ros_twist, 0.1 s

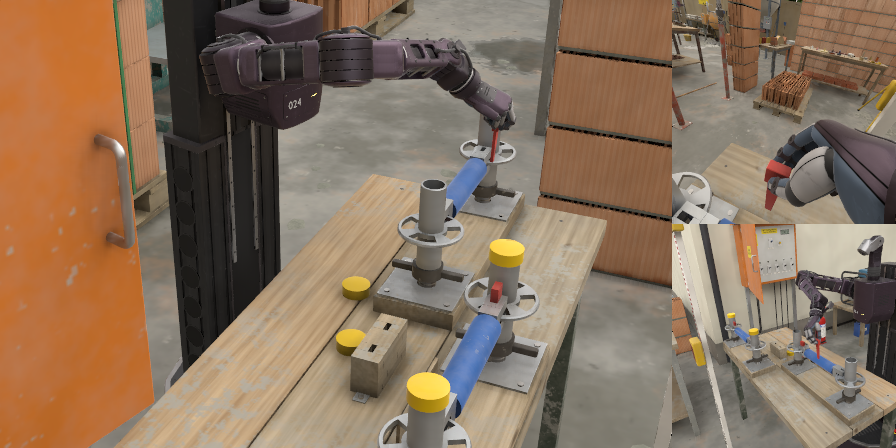R 472 182 1018, -12 49 -87, 98 22 -1, 9, tips 13 29 104, 20 50 105, 5 50 105, -8 36 47, -18 35 43. Base. Camera 1259 -1416 1744, -52 70 -48, 80 60 1

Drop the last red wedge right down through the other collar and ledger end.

twist: {linear: {x: -0.140, y: 0.192, z: 0.040}, angular: {x: 0.00, y: 0.00, z: 0.00}}
gripper: {position: 0.000}
thumb: {thumb_x: 0.000, thumb_y: 0.000, thumb_z: 0.000}
index: {index_x: 0.000, index_y: 0.000, index_z: 0.000}
middle: {middle_x: 0.000, middle_y: 0.000, middle_z: 0.000}
ring: {ring_x: 0.000, ring_y: 0.000, ring_z: 0.000}
little: {little_x: 0.000, little_y: 0.000, little_z: 0.000}
cmd_vel: {linear: {x: 0.000, y: 0.000}, angular: {z: 0.00}}
